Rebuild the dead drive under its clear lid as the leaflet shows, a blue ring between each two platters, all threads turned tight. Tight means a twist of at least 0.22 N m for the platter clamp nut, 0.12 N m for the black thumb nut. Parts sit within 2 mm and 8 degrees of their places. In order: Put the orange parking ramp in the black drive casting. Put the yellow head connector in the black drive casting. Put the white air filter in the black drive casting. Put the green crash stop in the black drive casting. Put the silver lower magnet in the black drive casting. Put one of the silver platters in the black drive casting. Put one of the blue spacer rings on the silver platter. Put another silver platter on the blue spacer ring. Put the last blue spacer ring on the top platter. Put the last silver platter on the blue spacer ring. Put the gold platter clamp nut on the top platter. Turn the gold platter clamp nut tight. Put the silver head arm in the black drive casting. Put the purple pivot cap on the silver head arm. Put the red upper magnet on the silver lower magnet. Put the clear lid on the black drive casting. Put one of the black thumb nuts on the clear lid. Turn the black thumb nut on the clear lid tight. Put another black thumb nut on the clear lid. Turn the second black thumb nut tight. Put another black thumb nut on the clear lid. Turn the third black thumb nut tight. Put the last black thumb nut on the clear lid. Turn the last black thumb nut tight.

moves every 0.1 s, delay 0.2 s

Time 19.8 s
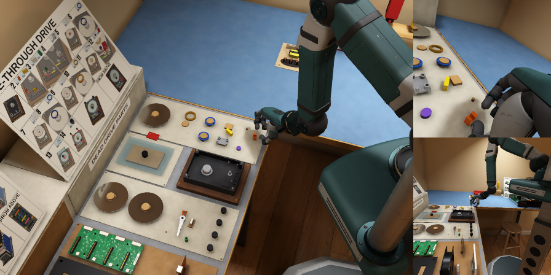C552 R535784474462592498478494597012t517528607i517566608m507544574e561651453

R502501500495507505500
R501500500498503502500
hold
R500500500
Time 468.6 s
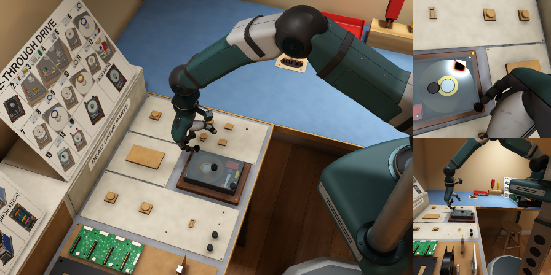C552 R492768456557580520425560473048t515503624i515588625m506544574e540648427

R500492500503501506500t500510484i501491488
R500497500506501512500t500509489i501490497
R499503500509501517500t501510496i502489500
R499507500510501520500t501506499i501495500
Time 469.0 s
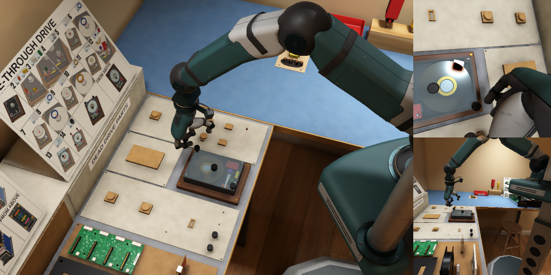C552 R492765456553582522422557475029t516516609i516576608m506544574e543643426

R499509500511502522500i500497500
R499509500511502522500
R499510499509501519500
R499511499507501515500t500503500i500499500
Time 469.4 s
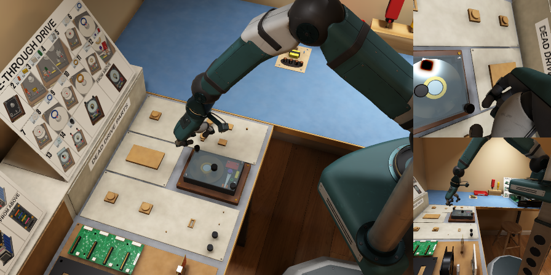C552 R490768457529590533408535484017t517523607i517568608m506544574e546637424

R500511499504500509500t500504500
R500511500502500504500t500500499i500498499
R500511500t500504498i501494497m500500498
R500512500t500501499i500498499m500500499
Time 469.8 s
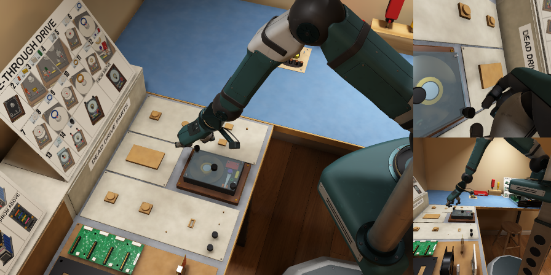C552 R489773457513590541403520487014t517526607i517567608m506544574e544640424

R500511500t501505499i501496499m500500498
R500509500t500500501i499503502m500500501
R500505500t500499501
hold
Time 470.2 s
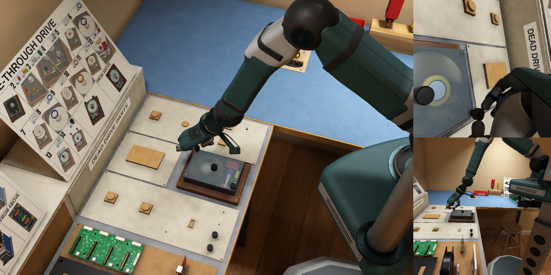C552 R489777457513590541403519487009t517529605i518563606m506543573e543643425

Rm500500501
hold
Rt501505500i501495500
hold
Ri501495500
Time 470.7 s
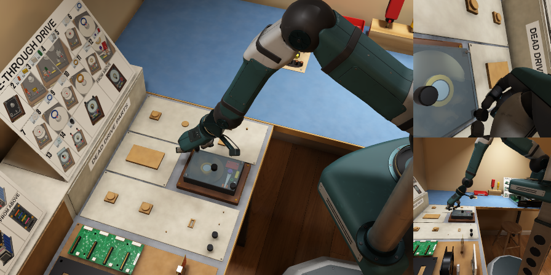C552 R489778457513590541403519487011t517528606i517565608m506543574e542643425

Rt500502500i500495500
Rt499497500i500495500
Rt500504497i501493496m500500499
Rt501512493i503487491m500500497
Rt502519490i504483488
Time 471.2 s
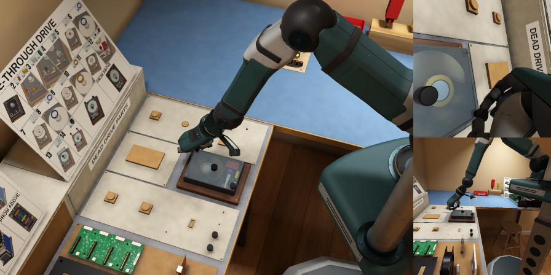C552 R489778457512590541403519487006t517530607i518560609m506543574e542643425

R501500500499502500500m500500497
R501499500492512500500t502519491i503482490m500500497
R501499501485523500500m500500497
R501500501482530501500t502518490i504482489m500500497
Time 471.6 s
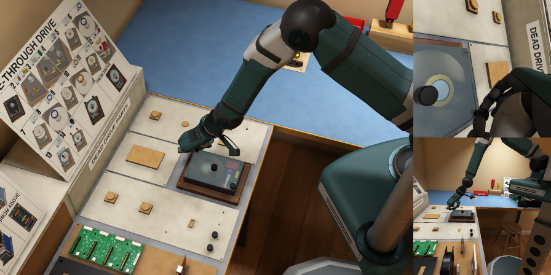C552 R489778457513591539402519489002t518534605i518558607m506543571e542644426

R501500501483531502500m500500497
R501500501484532503500
R501500501485532505500m500500497
R502500501487532506500
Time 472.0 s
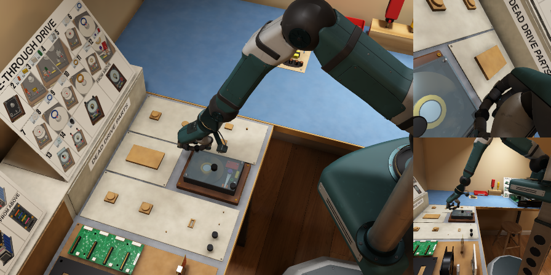C552 R490779456521597509405519525002t515534606i519558607m506543567e543644428

R502500501487531507500
R502500501488530508500t506519488i504483490m500501498
R502500500490529510500
R502500500491527510500
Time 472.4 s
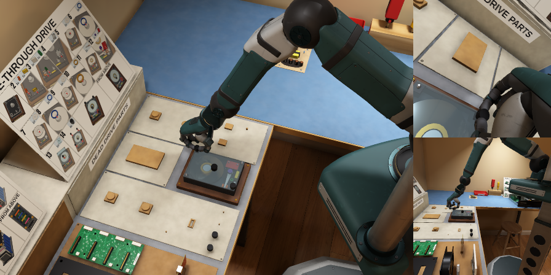C552 R489779455510598482423519561002t514534606i519558607m506544564e544644429

R502500500492524510500
R502500500493521510500
R502500500494518510500
R501501500495514508500
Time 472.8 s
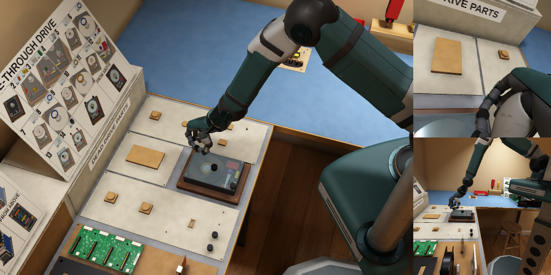C552 R489779455487595470446519582002t514534606i518558607m506544563e545644430

R501501500496510506500
R501500500498506504500
hold
hold
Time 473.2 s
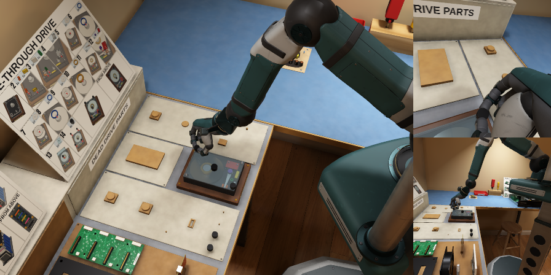C552 R489779455472590468460519590002t514535606i518558607m506544563e544644430

Rt506514493i503487493
Rt502505498i501495498
Rt500499500i500501500
Rt500497500i500503500
Rt500495500i499504500
Rt502493500i499507500m500499505
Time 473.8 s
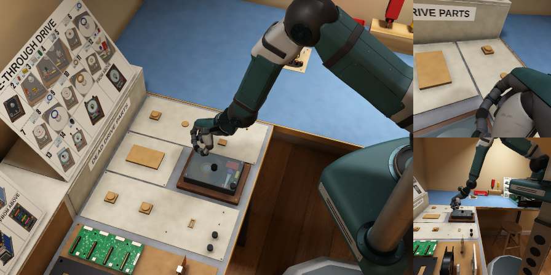C552 R489779454471590468461519590004t514534606i518560607m506544563e545644430

Rt503494500i499507500m500500506
R500500500t503498500i500503500m500501507
R500500500501498499500m500500506
R499499500505488493500m500499505
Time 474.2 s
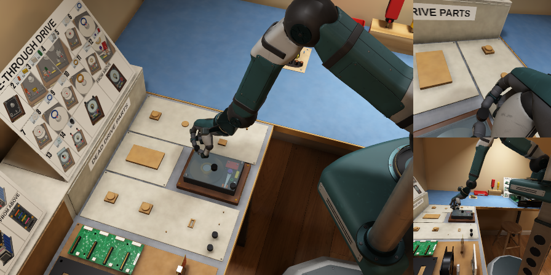C552 R489779454471590468461519590014t516526606i517567607m506544568e544645430

R499499500509476487500
R499499500511469484500
R499499500511466484500m500500501
R498499500512466487500
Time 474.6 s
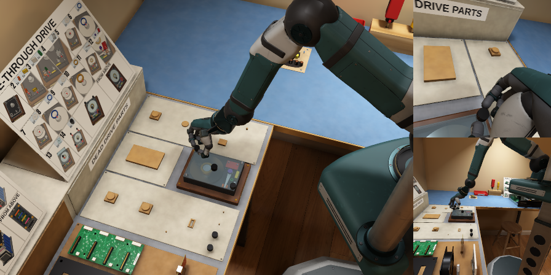C552 R489779455489595472444517581013t517527606i518567607m506543574e544644430

R498499500513466490500
R499500500514466492500
R500500499515466493500
R500500499516466495500
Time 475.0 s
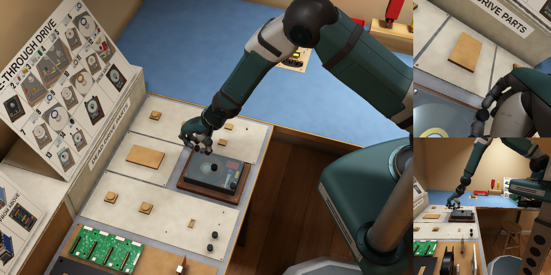C552 R489779455515598491415518549013t517527606i518567607m506543574e544644428

R499499498518466497500
R499499498520466498500
R500500499519468498500
R501500500513480498500
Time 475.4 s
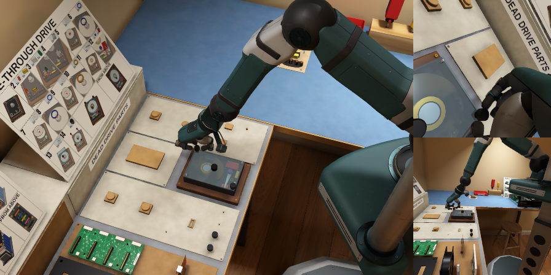C552 R489778456519595524402517508013t517527606i518567607m506543574e543643426

R500500500505492499500
hold
hold
Rt500505500i500496500
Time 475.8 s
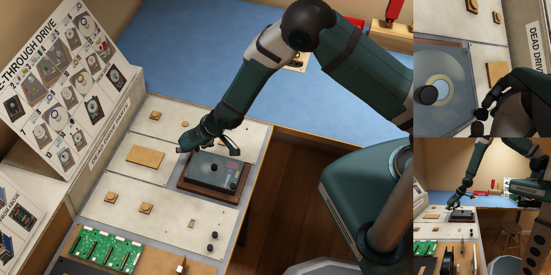C552 R489778457512590542403519487013t517527606i518567607m506543574e542644425

hold
Ri500496500
Ri500496500
Rt500497500i500496500
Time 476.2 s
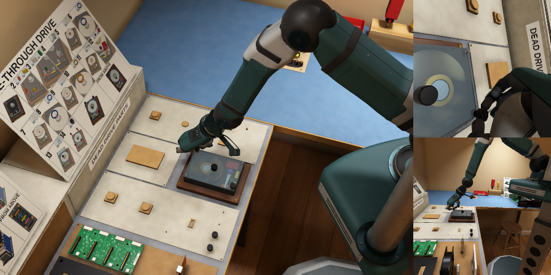C552 R489778457512590541403519487007t517531606i518563607m506543574e542644425

Ri500495500
Rt501502499i501498499
R501500500t502511496i502491495m500500497
Rt502518491i503485490
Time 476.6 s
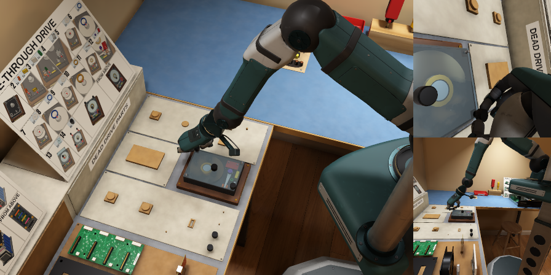C552 R489778457512590541403519487007t517529606i518560608m506543574e542644425

Rt502519490i503484489m500500497
R501500500499502500500t502519490i503482489m500500497
R501499500492512500500t502517492i502484491m500500497
R500499501486521500500t501516492i502485492m500500497
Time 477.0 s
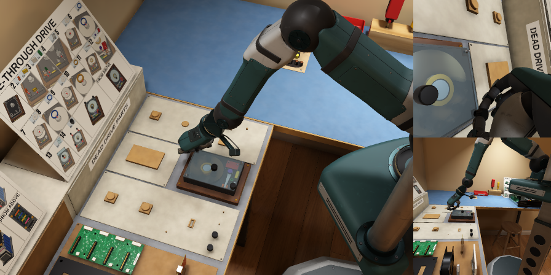C552 R489778457513590541403519488002t518534605i519559607m507543570e542644426

R500500501489517500500t501511494i502488494m500500497
R500500501495507500500t501507496i501492497m500500497
Rm500500497
Rm500500497
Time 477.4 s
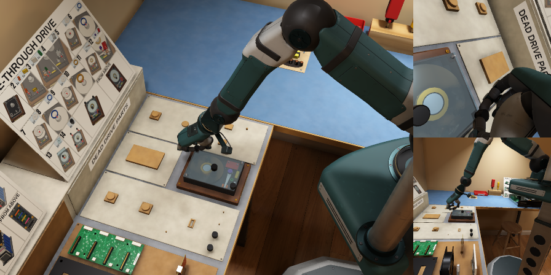C552 R489778456519595525402519505003t517533606i519558607m507543567e543644426

R501500501499501500500t502509495i501491496
R501500501497506500500t502511493i502489494m500501498
R501500502494511500500t502508495i501492496
R501500502493513501500m500501499
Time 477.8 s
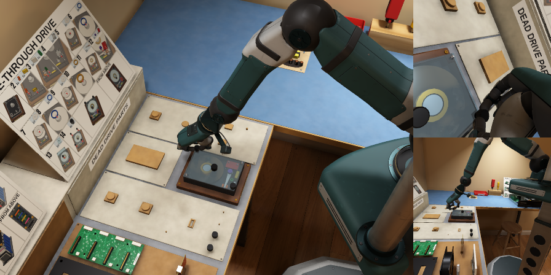C552 R489778456520595522402519508003t517533606i518558607m507544563e543644426

R501500501494512501500
R501500501494512501500t503509495i502491496
R501500501494511501500t503512494i502489495
R501500501495511502500t503514492i502488493
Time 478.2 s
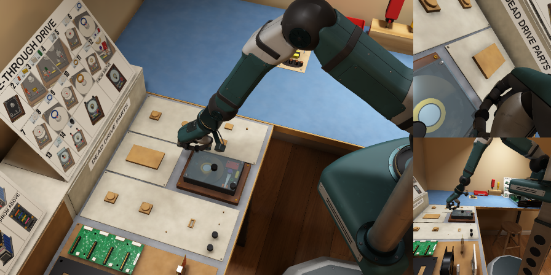C552 R490779456522597510405519524003t516533606i518558607m507545563e543644427

R501500501495511502500t504516491i503486492
R501500501495512502500t504517489i503485491
R501500501495512502500t505519488i503484491
R501500501495512502500
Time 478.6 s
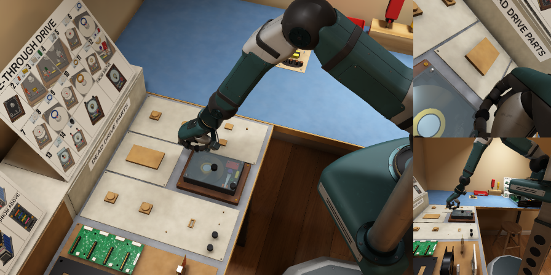C552 R490779455520598500409519537003t515534606i519558606m507545563e543644428

R501500501495511502500
R501500501495511502500i502484491
R501500501495511502500
R501500501495511503500
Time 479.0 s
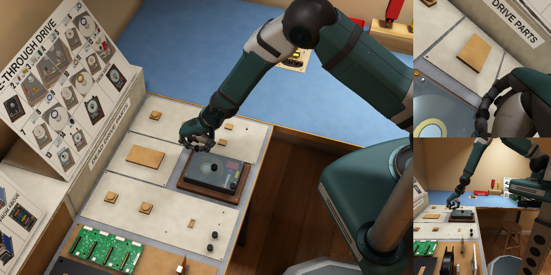C552 R490779455516598490415519550002t514534606i520558606m507545563e544644429

R501500501496512503500
R501500501496512503500
R501500501496511503500
R501500501496511503500
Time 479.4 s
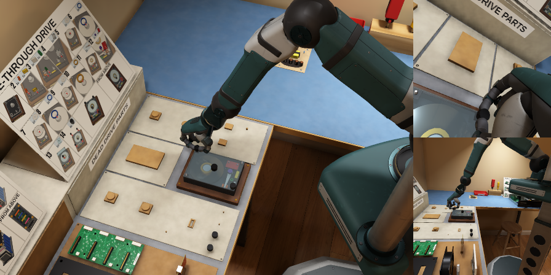C552 R489779455509598482423519562002t513534606i519558606m507545563e544644429

R501500501496512504500t509518488i503484492
R501500501496512504500
R502500501495512504500
R502500501495512504500
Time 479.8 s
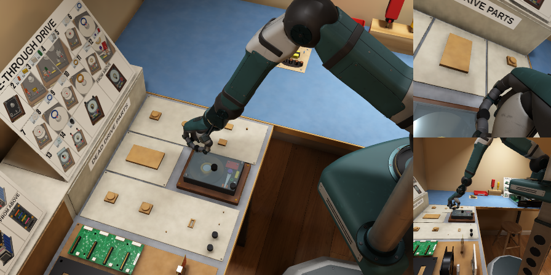C552 R489779455500597476433518572002t514534606i518558607m507545563e544644429

R502500501496512504500
R502500501496511505500
R502500500496512505500
R502501500496512506500
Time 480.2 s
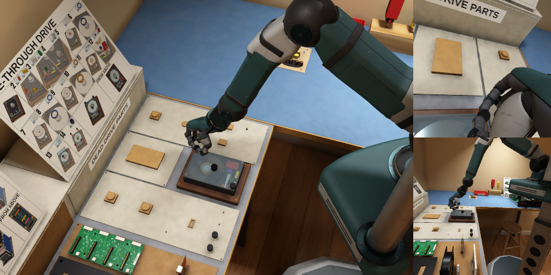C552 R489779454490595471444518580002t518534606i518558607m507545563e544644430

R503501500495512506500
R504500500495512506500
R504500500496511506500
R504500500497508505500
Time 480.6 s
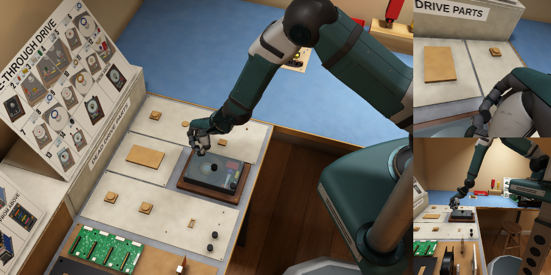C552 R488779454477592469456519588001t521534606i519556607m507545563e544644430

hold
Rt498518489i503485490
hold
Rt498513492i502490493
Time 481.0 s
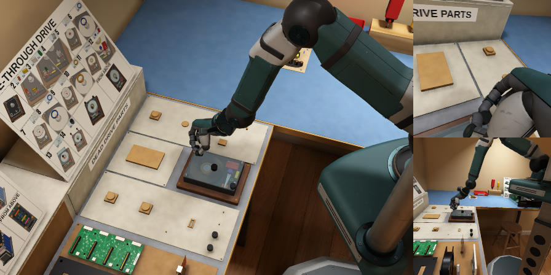C552 R487779455471590469460518590000t524536606i519554606m507545563e544645430

Rt499505497i500496498
Rt500499500i499501500
Rt499497501i499503500
Rt498496500i499504499
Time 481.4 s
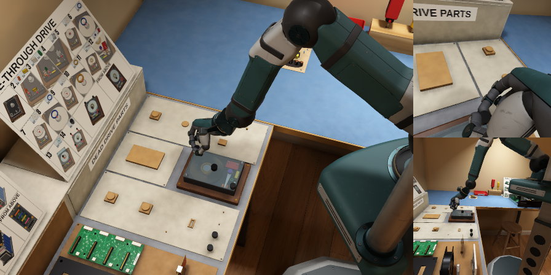C552 R488779455471590469461519590002t526533607i519555607m507545563e545645431

Rt496493498i499511500m500499505
Rt492493498i499511500m500499506
R498500497t492496499i499508501m500501507
R498500498501497499500t495501500i499502501m500500506
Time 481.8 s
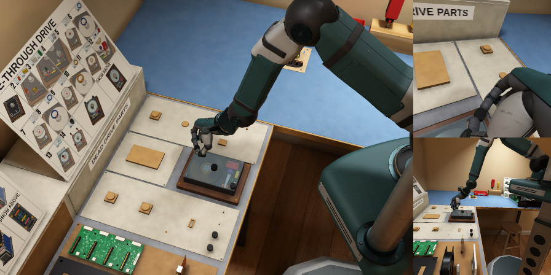C552 R489779455470590468461519590014t522526606i518565607m507544567e545645431

R499499499505487493500i500499501m500500505
R499499500509476487500m500499504
R499499500511469484500t500501500i500499500
R499499500512466484500
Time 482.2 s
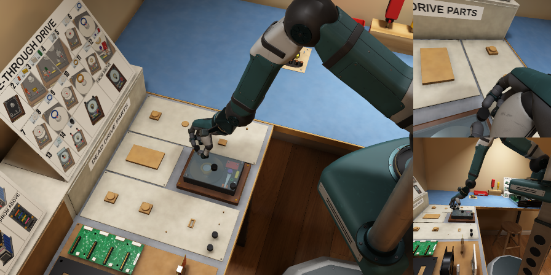C552 R489779454484594470448517584014t517527606i517567608m507544573e545644430

R499499501512466487500
R499499501513466490500
R499500500514466492500
R499499499515466493500
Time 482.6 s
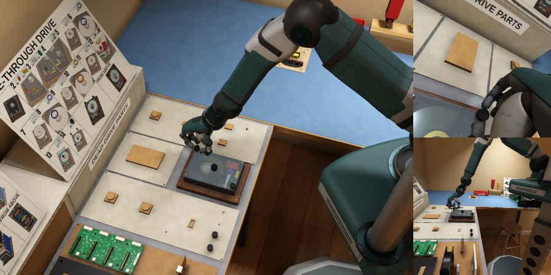C552 R490779455513598488418518554013t517527606i517567608m507543574e544644429

R499500499516466495500
R499500498518466497500
R500500498519466498500
R500499499519468498500
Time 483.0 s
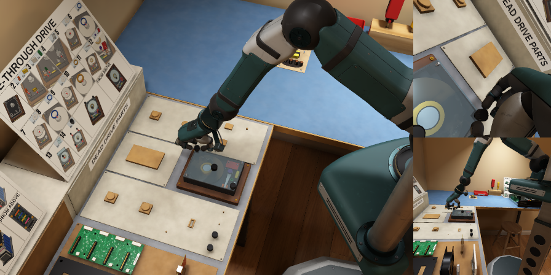C552 R489779456520596519402517514013t517527606i517567608m507543574e543644427

R500500500513480499500
R500500500505492500500
hold
hold
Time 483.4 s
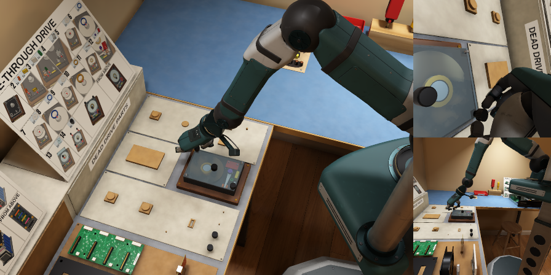C552 R489778457512590542403519487013t517527606i517567608m507543574e542644426

Rt500504500i500495500
hold
Ri501495500
Rt501502500i501495500
Rt500502500i500495500
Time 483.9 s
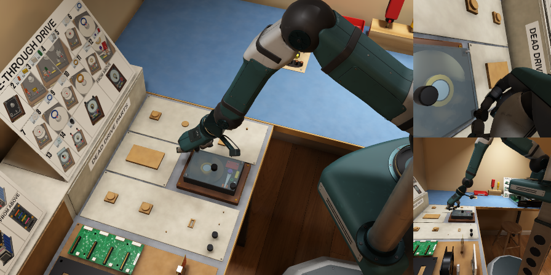C552 R489778457512590541403519487007t517530606i518562608m507543574e542644426

Rt500499500i500497500
Rt500505497i501494496m500500499
Rt502513493i503487492m500500497
R501500500499501500500t502519490i504483488
R501500500493509499500m500500497
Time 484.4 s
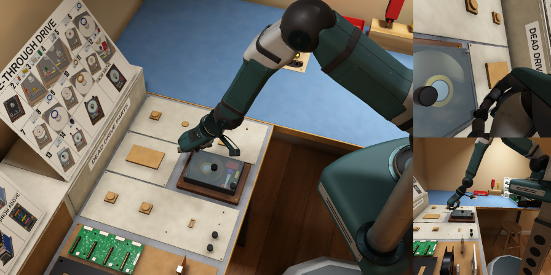C552 R489778457512590541403519487003t518533606i519559607m507543573e542644426

R501500500488518499500t502519490i503482489m500500497
R501499500486522500500m500500497
R501499501488521501500i504482490m500500497
R501499501490518501500t504519489m500500497
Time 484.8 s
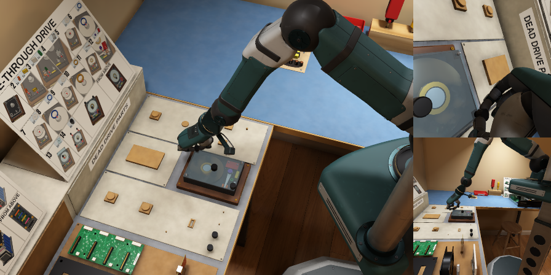C552 R489779456519595526402519505002t516534606i519558606m507543569e543644426

R501499501493514501500
R501500501494512501500t505519488m500500497
R501500501495511501500
R501499501495511501500
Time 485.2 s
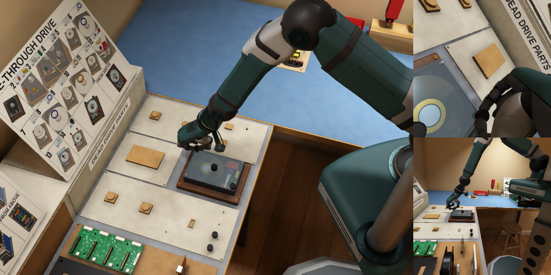C552 R489779456522597510405519524002t514533607i519557607m507544566e543644427

R501499501495512502500m500501498
R502500501495512502500
R502500501495512502500
R502500501495511502500
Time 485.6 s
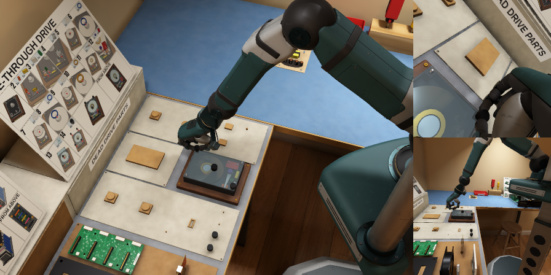C552 R489779455520598499409519537002t513534607i519557607m507544563e543644428

R502500501495511502500t509519487i504483491m500501500
R502500501495512502500
R502500501495512502500
R502500500496511503500
